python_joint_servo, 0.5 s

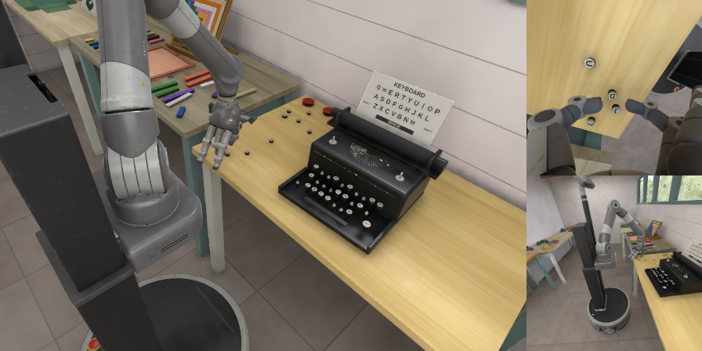R joints -64 33 -42 121 21 48 144, 445 201 35, -5 -3 -100, -92 -39 6, 35, tips 0 -30 158, 30 124 157, 0 28 160, -30 122 159. Torso joints 683. Base. Camera -136 -575 784, 52 53 -67, 74 -67 5
arm.servo_j([-1.118, 0.574, -0.741, 2.120, 0.361, 0.843, 2.507])
arm.gripper.move(0.035)
arm.move_thumb(0.000, -0.030, 0.158)
arm.move_index(0.030, 0.124, 0.157)
arm.move_middle(0.000, 0.028, 0.160)
arm.move_ring(-0.030, 0.122, 0.159)
torso.move(0.683)
base.move(0.000, 0.000, 0.000)

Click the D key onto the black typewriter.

arm.servo_j([-1.088, 0.599, -0.710, 2.129, 0.416, 0.802, 2.487])
arm.gripper.move(0.023)
arm.move_thumb(0.000, -0.025, 0.158)
arm.move_index(0.030, 0.125, 0.157)
arm.move_middle(0.000, 0.021, 0.160)
arm.move_ring(-0.030, 0.125, 0.157)
